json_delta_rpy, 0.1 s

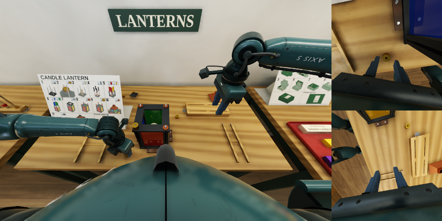R 399 -199 251, 0 0 -100, 100 0 0, 38. L 305 191 43, -1 1 -100, -39 -92 0, 40. Base. Head 0 49. Camera 108 0 563, 66 0 -75, 0 -100 0

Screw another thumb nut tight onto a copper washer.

{"left": {"position": {"x": 0.9, "y": 0.0, "z": -8.6}}}
